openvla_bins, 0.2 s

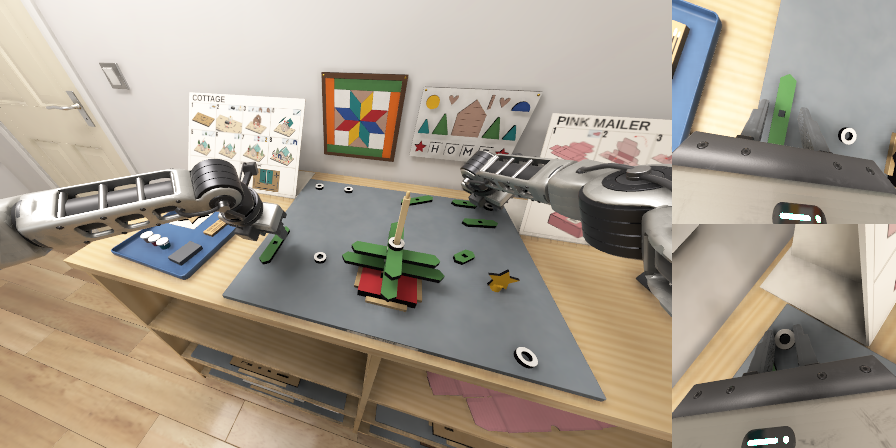R 456 -60 660, 62 32 72, 49 55 -67, 27. L -147 19 523, 13 36 92, 97 16 -20, 42. Base. Head 1 39. Camera 401, 0 -77 -63

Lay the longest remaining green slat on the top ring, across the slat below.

128 128 128 128 128 128 0 129 135 135 128 128 128 97 128 128 128 128 128
